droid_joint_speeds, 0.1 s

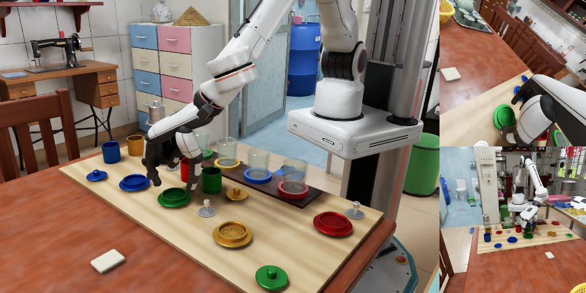R joints -24 33 97 -64 56 88, 689 151 810, 1 0 -100, 70 -71 0, 40, tips 21 24 177, 21 109 178, 9 62 105, -14 57 94, -30 56 85. Torso joints 434. Camera 902 832 1189, -41 -83 -38, -90 44 -1

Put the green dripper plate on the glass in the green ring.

[0.01, 0.03, 0.01, -0.02, -0.04, 0.05, 0.71, 0.000, 0.000, 0.000, 0.000, 0.000, 0.000, 0.000, 0.000, 0.000, 0.000, 0.000, 0.000, 0.000, 0.000, 0.000, -0.001]
